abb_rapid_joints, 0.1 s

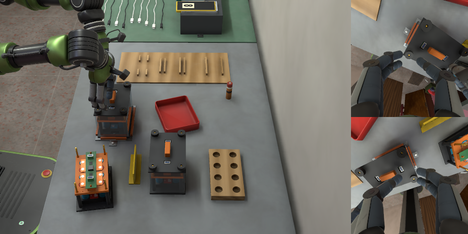R joints -2 20 84 39 -94 106, 600 -136 148, 0 -1 -100, -14 -99 1, 30, tips 0 -24 145, 12 23 147, -12 23 147. L joints -23 15 91 22 -72 146, 556 -24 147, 0 0 -100, 55 -84 0, 29, tips 0 24 146, 12 -22 146, -12 -23 146. Torso joints 783. Base. Camera 983 -1060 1004, -14 71 -69, 98 19 0
T_ROB_R: MoveAbsJ [-2.0,20.4,83.6,38.7,-94.5,106.3], vmax, fine, tool0;
T_ROB_R: g_MoveTo 29.6;
T_ROB_R: Set_thumb [0.0,-24.0,145.1];
T_ROB_R: Set_index [11.5,22.7,146.6];
T_ROB_R: Set_middle [-11.5,22.8,146.8];
T_ROB_L: MoveAbsJ [-23.1,14.9,91.2,22.1,-72.3,145.9], vmax, fine, tool0;
T_ROB_L: g_MoveTo 28.9;
T_ROB_L: Set_thumb [0.0,23.6,145.5];
T_ROB_L: Set_index [11.5,-22.1,146.4];
T_ROB_L: Set_middle [-11.5,-22.6,146.5];
Set_torso [783.3];
Set_base [0.0,0.0,0.0];

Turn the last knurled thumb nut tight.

T_ROB_R: MoveAbsJ [-2.4,27.2,73.2,40.7,-103.7,88.9], vmax, fine, tool0;
T_ROB_R: g_MoveTo 30.0;
T_ROB_R: Set_thumb [0.0,-24.1,145.1];
T_ROB_R: Set_index [11.5,22.9,146.5];
T_ROB_R: Set_middle [-11.5,23.1,146.7];
T_ROB_L: MoveAbsJ [-23.1,14.8,91.3,22.0,-72.4,146.0], vmax, fine, tool0;
T_ROB_L: g_MoveTo 29.0;
T_ROB_L: Set_thumb [0.0,23.8,145.1];
T_ROB_L: Set_index [11.5,-22.4,146.5];
T_ROB_L: Set_middle [-11.5,-22.3,146.5];
